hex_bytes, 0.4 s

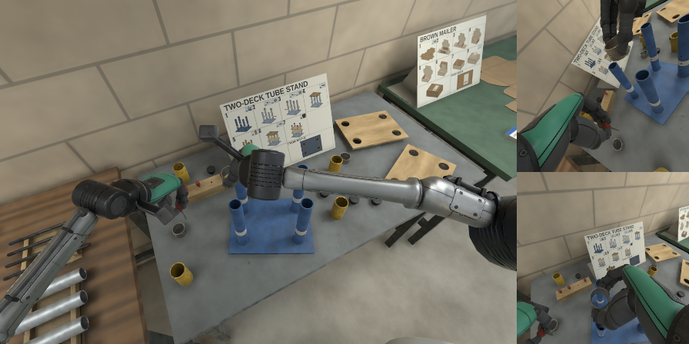R -79 447 344, -54 83 13, 36 9 93, 36, tips 15 20 124, 24 71 125, 7 71 125, -10 43 56, -22 42 51. L -219 524 304, -1 100 1, -34 1 -94, 5, tips 15 -36 124, 24 -55 126, 6 -56 125, -10 -42 56, -22 -42 51. Base. Camera 770, -3 79 61, 100 4 0

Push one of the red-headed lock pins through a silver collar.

8168C6867800800800C638008008008008008008008008008008008008008008007E177D80B7879996FFFFF800800800800800800800800800800800800800800800800800800
